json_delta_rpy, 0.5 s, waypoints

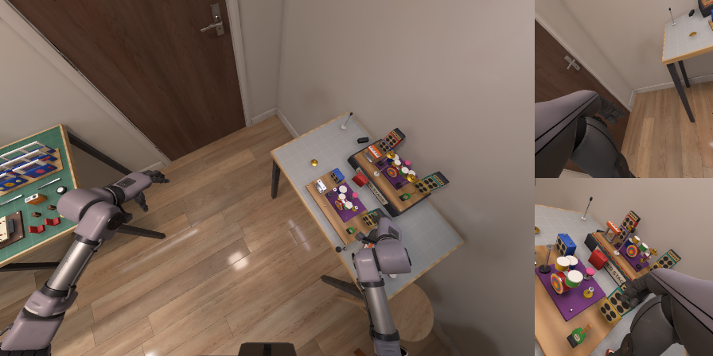R 304 -378 949, 0 0 -100, 78 -63 0, 78, tips 15 0 125, 25 92 126, 5 93 125, -11 40 66, -27 38 60. L 419 393 1031, 0 0 -100, -93 37 0, 96, tips 15 12 123, 26 -105 124, 5 -106 125, -16 -106 122, -40 -102 103. Base. Head 0 69. Camera 216 0 1707, 36 0 -93, 0 -100 0

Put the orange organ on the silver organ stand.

{"right": {"position": {"x": -48.9, "y": -43.8, "z": -55.2}, "rotation": {"roll": -0.1, "pitch": 0.1, "yaw": 4.7}, "thumb": {"thumb_x": 0.1, "thumb_y": 0.1, "thumb_z": 0.0}, "index": {"index_x": 0.1, "index_y": 0.2, "index_z": 0.0}, "middle": {"middle_x": 0.0, "middle_y": 0.8, "middle_z": -0.1}, "ring": {"ring_x": -0.2, "ring_y": 0.2, "ring_z": -0.4}, "little": {"little_x": -0.3, "little_y": 0.1, "little_z": -0.7}}, "left": {"position": {"x": 0.2, "y": -0.1, "z": 0.0}, "rotation": {"roll": 0.1, "pitch": -0.1, "yaw": 0.0}, "thumb": {"thumb_x": -0.1, "thumb_y": -0.1, "thumb_z": 0.0}, "index": {"index_x": 0.0, "index_y": 0.1, "index_z": 0.0}, "middle": {"middle_x": 0.0, "middle_y": 0.1, "middle_z": 0.0}}, "base": {"forward": 0.1, "left": 0.0, "turn_left": 0.0}}
